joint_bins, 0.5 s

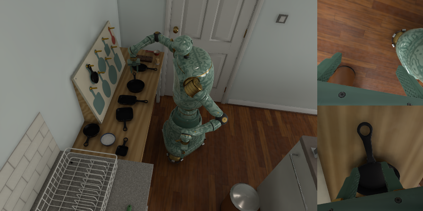R joints 87 67 -84 107 120 -94 -27, 468 -318 883, -1 19 -98, -100 -6 0, 44. L joints -42 25 34 124 72 -99 6, 159 457 696, 2 -1 -100, -24 -97 0, 110. Torso joints 268. Base. Camera 543 1344 2218, -13 -67 -73, -99 15 4

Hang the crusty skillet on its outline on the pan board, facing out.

114 139 132 121 133 152 105 103 128 128 128 128 128 128 128 255 128 128 128 128
